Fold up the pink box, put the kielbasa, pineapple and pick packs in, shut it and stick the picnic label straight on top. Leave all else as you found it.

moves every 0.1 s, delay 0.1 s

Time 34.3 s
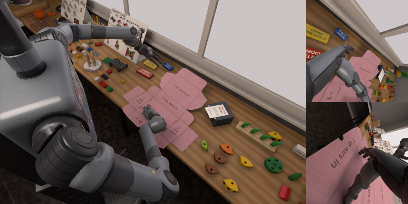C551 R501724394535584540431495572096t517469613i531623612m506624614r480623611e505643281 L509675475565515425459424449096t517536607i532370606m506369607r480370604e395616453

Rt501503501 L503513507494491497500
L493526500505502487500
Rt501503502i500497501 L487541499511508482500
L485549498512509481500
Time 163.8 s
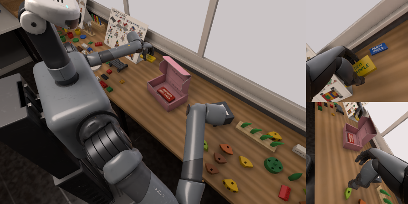C551 R549680360500600493496507600067t517505624i527588625m506589625r484589621e518647259 L491698511506600499437503423050t517489623i526423624m506422624r485422621e395658444

L470491453499505500500
L477493451499506500500
L488495449499507501500e471496480
L501496447500508501500e483498486
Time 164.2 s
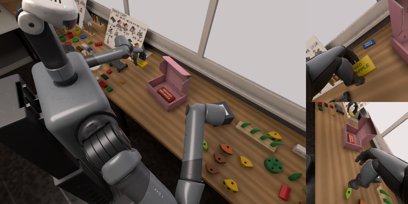C551 R548680360501600493496507600067t517505624i527588625m506589625r484589621e518647259 L478695494507600499432504426050t517489623i526423624m506422624r485422621e376658433

L517498449500507500500e498504493
L529501454499507500500
L534503457499506501500
L536504457499506500500
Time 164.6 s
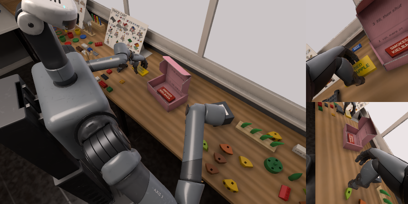C551 R548680360501600493496507600067t517505624i527588625m506589625r484589621e518647259 L482693470506600499424504435050t517489623i526423624m506422624r485422621e374659430

L537504458499506500500
L538504459499505500500
L540504462500504500500
L542505467500504499500
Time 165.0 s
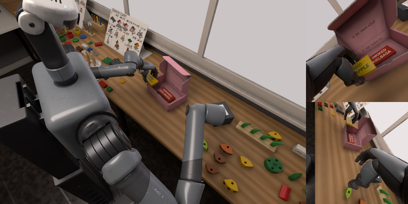C551 R548680360501600493496507600067t517505624i527588625m506589625r484589621e518647259 L499695451505600498419503441050t517489623i526423624m506422624r485422621e387666430

L545511476
L544519487
L533533496
L520542503
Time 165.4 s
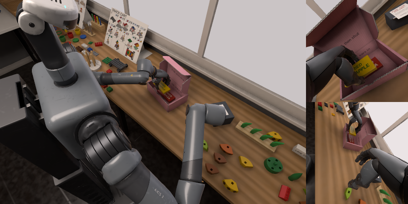C551 R549680360501600493496507600067t517505624i527588625m506589625r484589621e518647259 L518700440505600498417503444050t517489623i526423624m506422624r485422621e405672429

L508534504
L501520502
L498510501
L498505501500500500500
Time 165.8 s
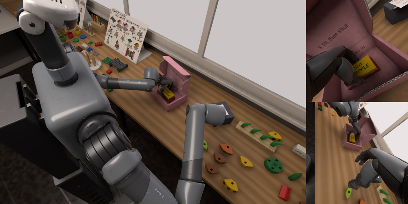C551 R549680360501600493496507600067t517505624i527588625m506589625r484589621e518647259 L524713441506600498417503444050t517489623i526423624m506422624r485422621e409673427

hold
hold
hold
L500500500t500494500i500503500m500502500r500501500
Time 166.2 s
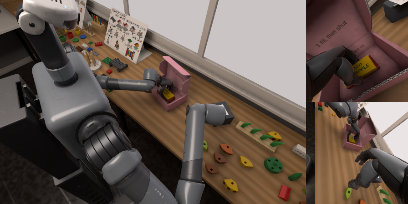C551 R549680360501600493496507600067t517505624i527588625m506589625r484589621e518647259 L523715441506600498417503444050t517489623i526423624m506422624r485422621e409674426

Lt499500500i500501500m500501500r500501500
Lt500501500i500499500m500499500r500499500
Lt500501500i500498500m500498500r500498500
Lt500501500i500497500m500497500r500497500
Lt500502500i500497500m500497500r500497500
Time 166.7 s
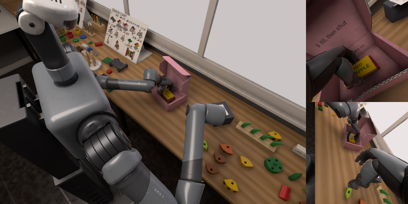C551 R549680360501600493496507600067t517505624i527588625m506589625r484589621e518647259 L523715441506600498417503444055t516491624i527420625m506420625r485421621e409674426

Lt500507500i501491500m500490500r499489500
Lt500512500i501486500m500486500r499485500
Lt500511500i501486500m500486500r499485499
Li501491500m500491500
Lt501502500
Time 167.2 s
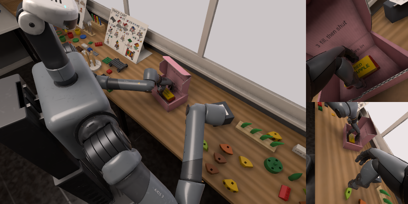C551 R549680360501600493496507600067t517505624i527588625m506589625r484589621e518647259 L523715441506600498417503444078t516502624i528407625m506407625r483406621e409674426

Lr500499500
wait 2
L499492500e500497505
L499477499
L490464499
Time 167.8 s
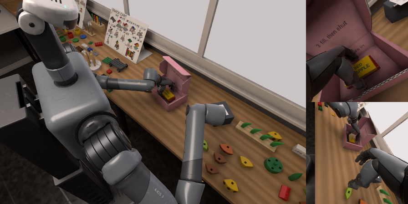C551 R549680360501600493496507600067t517505624i527588625m506589625r484589621e518647259 L523714441506600498417503444084t517504624i528403625m506403625r483403621e409673427

L475456499
L461460506
L451472518500499500500
L449485532
